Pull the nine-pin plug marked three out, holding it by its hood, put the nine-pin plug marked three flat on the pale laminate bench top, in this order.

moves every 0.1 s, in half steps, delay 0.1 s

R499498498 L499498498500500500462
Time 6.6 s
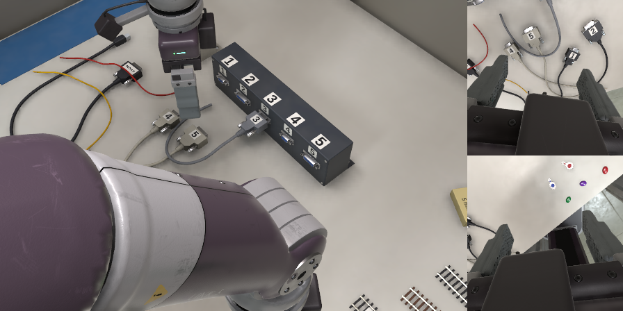C555 R501638288499600500507500400094e465529257 L478641378501600501507500400094e453523354

L504502500500496500500
L512506500500490500500
L524516503500482500500
L538524507500472500500
L543532508500468500500
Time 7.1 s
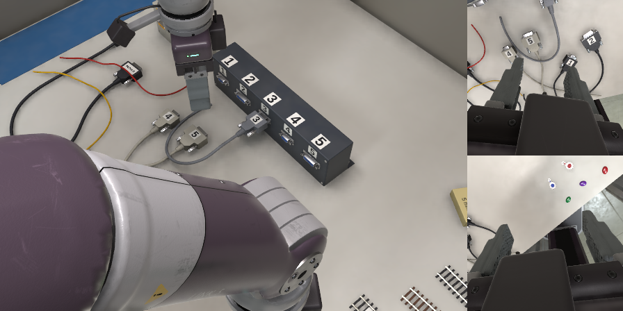C555 R501637288499600500507500400094e465529257 L483644379500600500517500401056e455526354

L543536508502466499500
L542540509502466499500
L537542509502466499500
L534544508500466500500
L530544509501466497500
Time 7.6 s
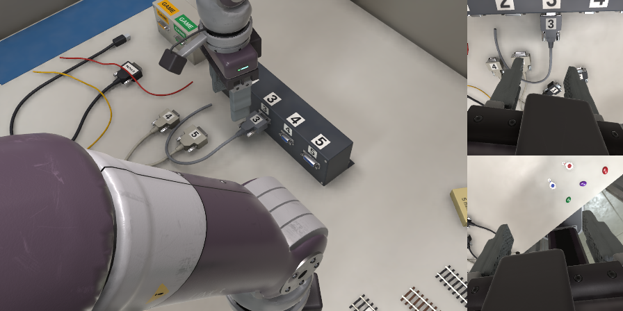C555 R501638288499600500507500400094e465529257 L494655382499600500547501412056e464538357

L522536506501474497500
L514524504502482499500
R496498497 L505512502502490499500
hold
hold
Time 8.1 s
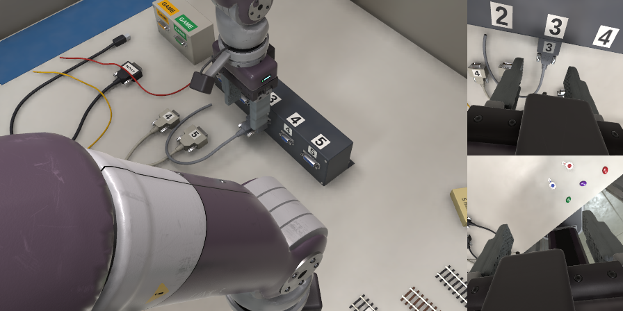C555 R501638288499600500507500400094e465529257 L499663384500600500562500422056e468547359

hold
hold
hold
L496494497
hold
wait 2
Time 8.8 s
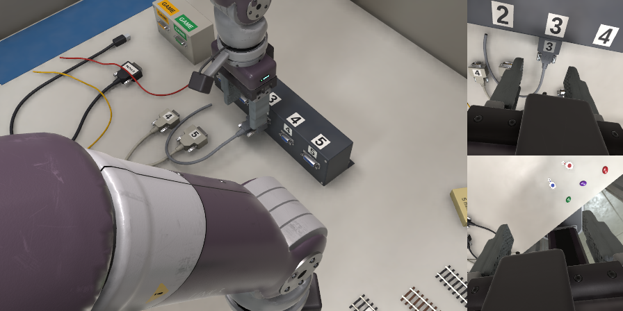C555 R501638288499600500507500400094e465529257 L498662384500600501562500421056e468547359

L499500498
L504504500
L509512504
L514524508
L516532509
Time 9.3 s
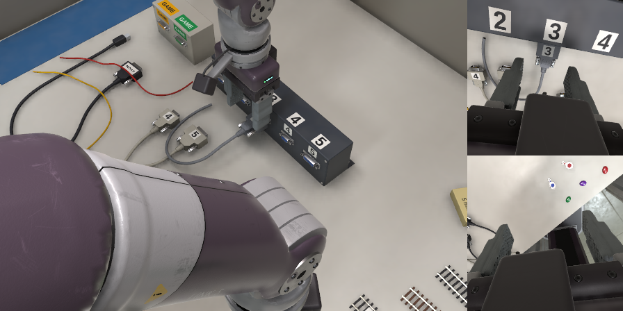C555 R501637288499600500507500400094e465529257 L500664385500600500562500421056e469548360

L512534505
L505532502
L500522500
L499512498
hold
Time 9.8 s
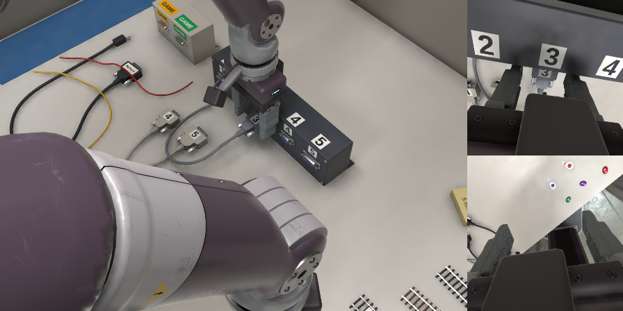C555 R501638288499600500507500400094e465529257 L502673386500600500562500421056e471557361

L498500496500502500500
L496498497500502500460
L497498499500500500460
L499496498500500500460
L499498498500500500490
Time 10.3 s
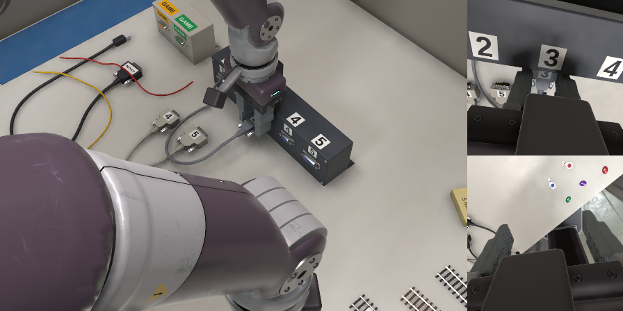C555 R501638288499600500507500400094e465529257 L502673386500600500561500421032e471558361

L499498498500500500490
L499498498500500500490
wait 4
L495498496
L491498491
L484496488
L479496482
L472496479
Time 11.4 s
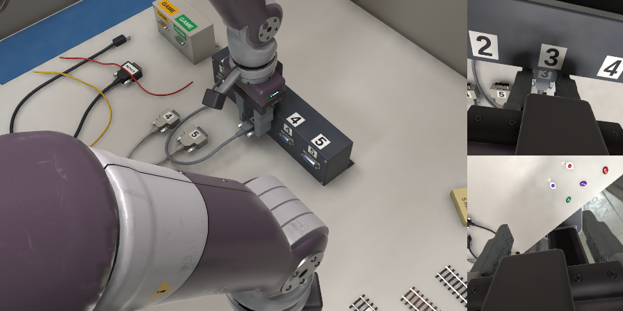C555 R502638288499600500507500400094e465529257 L502673386501600501561500421032e471557361

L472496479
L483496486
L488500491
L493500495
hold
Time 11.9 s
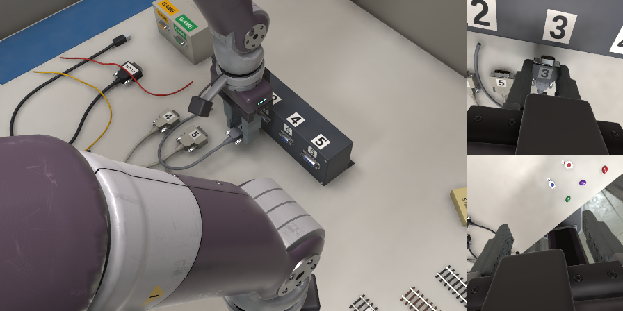C555 R501637288499600500507500400094e465529257 L497673382500600500561500421033e470555360

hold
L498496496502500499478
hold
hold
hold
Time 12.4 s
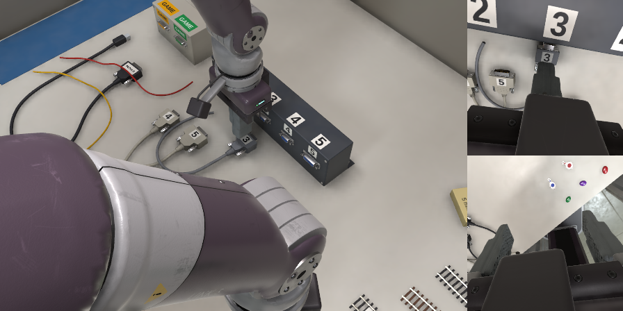C555 R501637288499600500507500400094e465529257 L497673382500600501561500421000e470555360

L499498498500500500540
L499498498500500500540
L499496498500500500540
L497496499500500500517
hold
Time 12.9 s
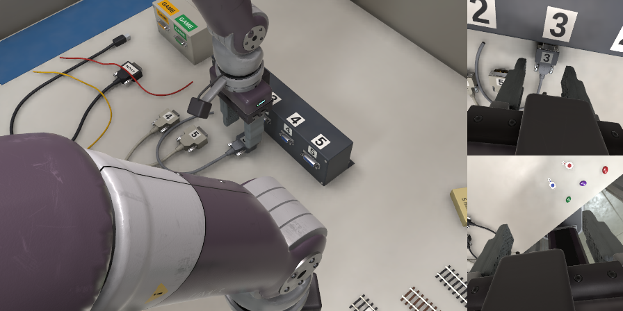C555 R501638288499600500507500400094e465529257 L497673382500600500561500421056e470555360

hold
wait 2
L502510499
L504522500
L505532502500502500500
L503536501
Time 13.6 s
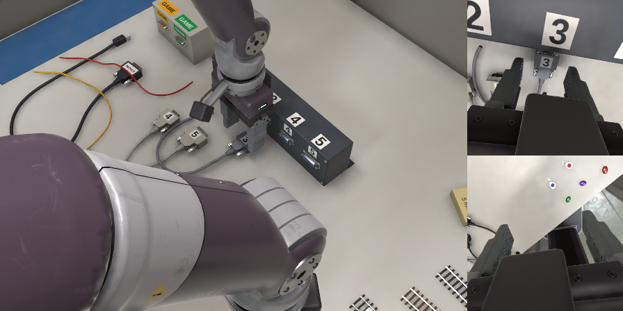C555 R501638288499600500507500400094e465529257 L498676382499600500561500421056e471557361

L499530498499502498500
L499518498
hold
hold
L499496498502500499460
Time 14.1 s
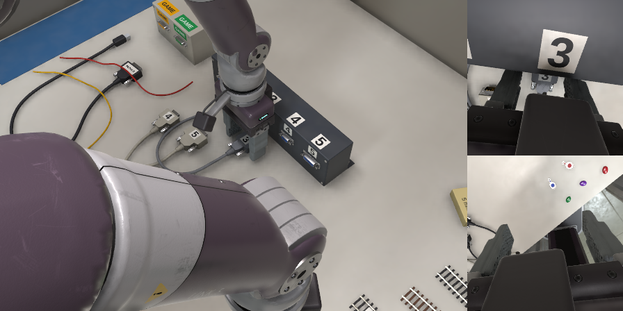C555 R501638288499600500507500400094e465529257 L498682382500600500560500420056e472564362

L499498498502500499460
L498498496500500500460
L498498496500500500490
L499498498500500500490
L497498499500500500490
hold
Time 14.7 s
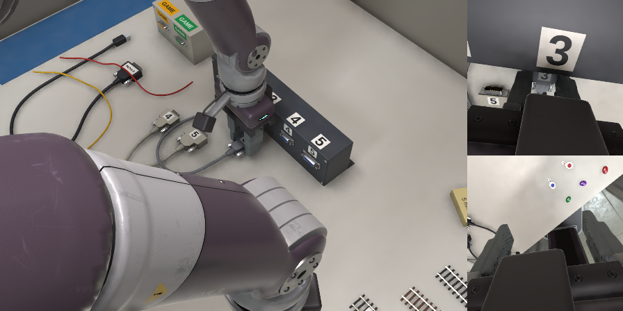C555 R501638288499600500507500400094e465529257 L498682382500600500560500420032e472564362

hold
L499498498
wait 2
L499480498
L499458498
L499428498
L498404496
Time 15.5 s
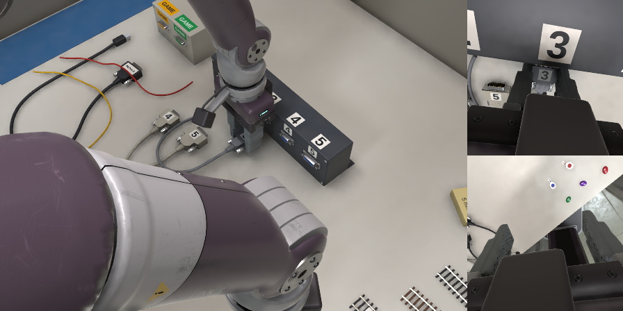C555 R501638288499600500507500400094e465529257 L498678382500600500560500420032e471560361

L498392496
L504394491
L523414471
L545440448500500500500
L560468431502500499500
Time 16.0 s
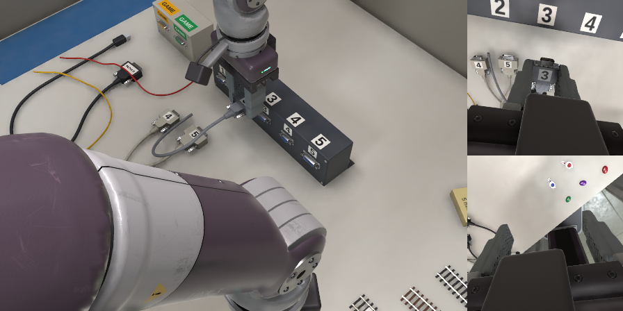C555 R501637288499600500507500400094e465529257 L500653380501600500560500420032e467540355

L567488422
L569496421501498497500
L570498420502498495500
L569498418
L568500419501500497500
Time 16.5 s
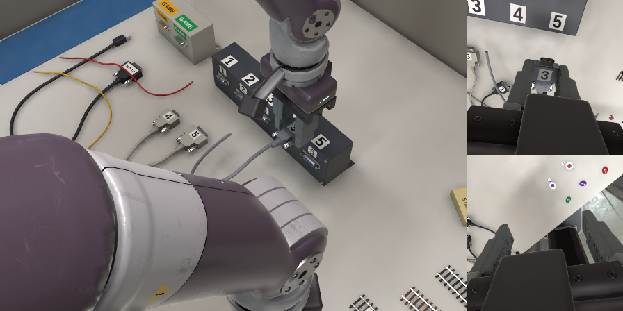C555 R501638288499600500507500400094e465529257 L518649360502600502561501421032e475539341

L569506421503500496500
L564520426
L545552445500500496500
L526582468
L508598486
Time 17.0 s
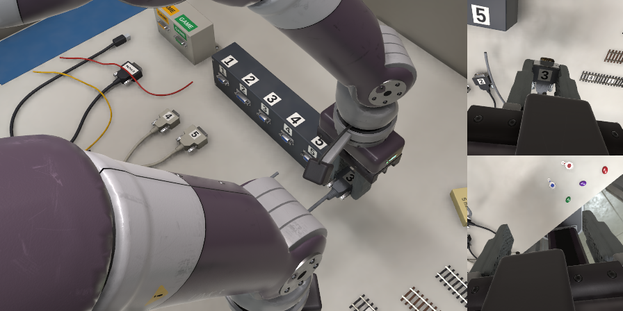C555 R501638288499600500507500400094e465529257 L535655342504600504561501421032e484549329

L502600495
L497578499
L497548499
L497520499
hold
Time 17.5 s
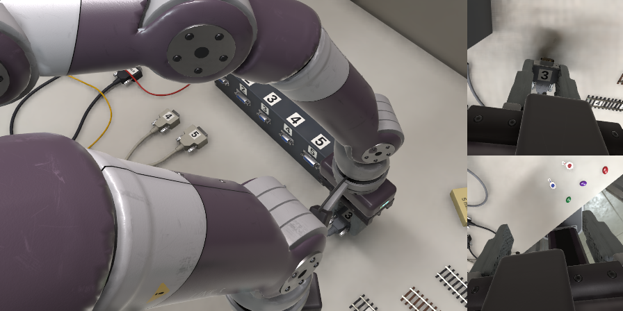C555 R501638288499600500507500400094e465529257 L536676340504600503561500421032e488567329

hold
hold
L496504497498500505500
L496512497494500510500
L496516497
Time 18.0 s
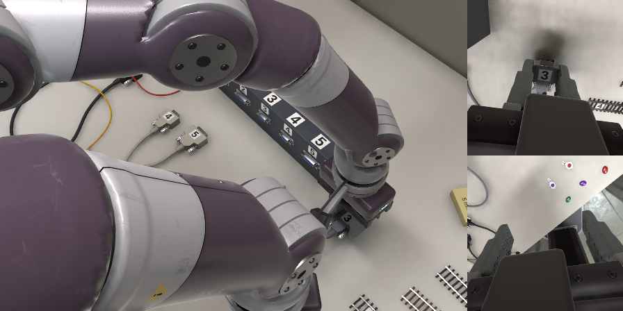C555 R501638288499600500507500400094e465529257 L536678340502600502561501421032e489568330

L499516498
L498512496
L498508496
L499504498
L497504499
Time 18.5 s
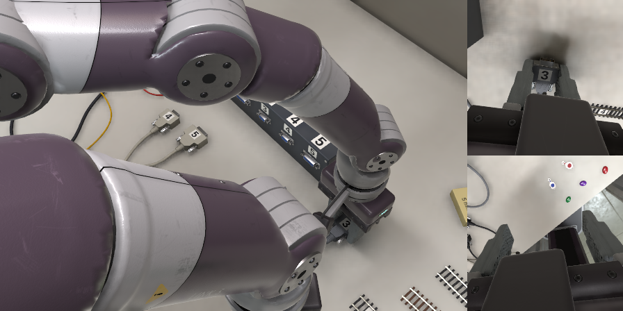C555 R501637288499600500507500400094e465529257 L536682340500600501561500421032e489574330

hold
hold
L499498498500500500500
hold
hold
hold
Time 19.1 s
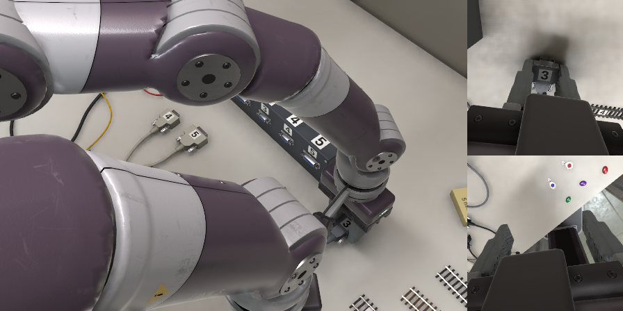C555 R501638288499600500507500400094e465529257 L536682340501600500561500421032e489574330

L497498499500500500524
hold
hold
hold
hold
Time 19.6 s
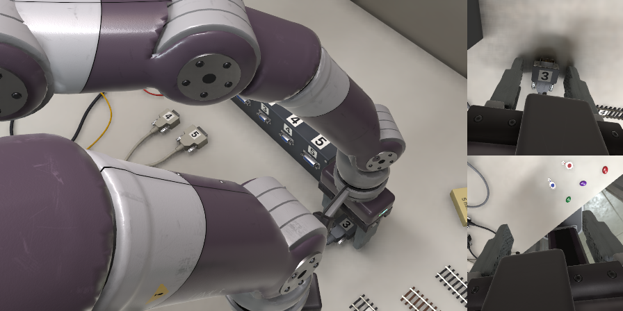C555 R501638288499600500507500400094e465529257 L536682340501600500561500421056e489574330

L496492497
L496482497
L496458497
L496432497499500503500
L494416494
L491412491
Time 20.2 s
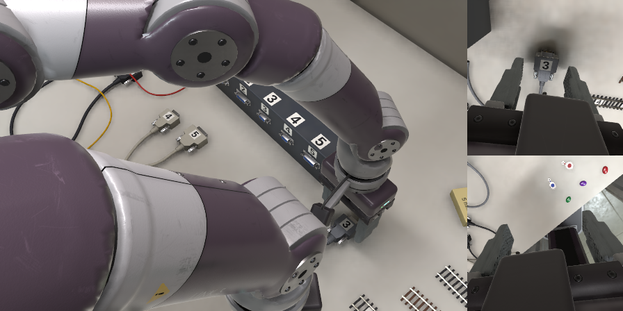C555 R501638288499600500507500400094e465529257 L536674340500600500561500421056e488566330

L491426491
L492446493
L493470495
L496486497
hold
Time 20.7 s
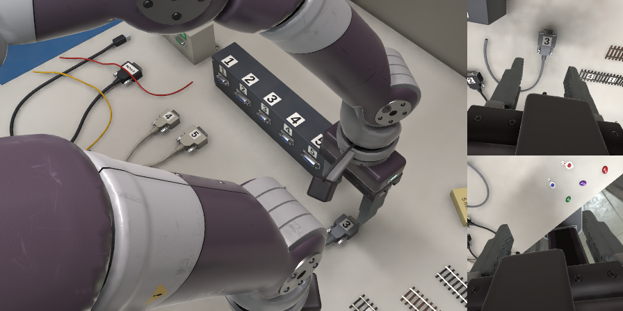C555 R501637288499600500507500400094e465529257 L534658338500600500561500421056e485552329

hold
hold
hold
hold
hold
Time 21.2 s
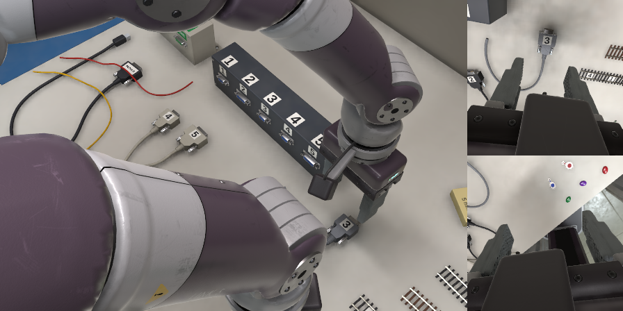C555 R501638288499600500507500400094e465529257 L534658339500600500561500421056e485552329

hold
hold
hold
hold
hold
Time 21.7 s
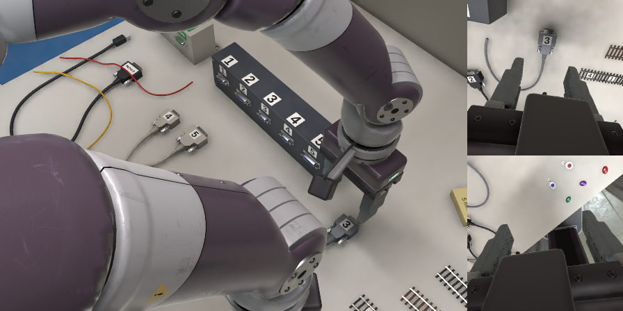C555 R501638288499600500507500400094e465529257 L534658339500600500561500421056e485552329

done
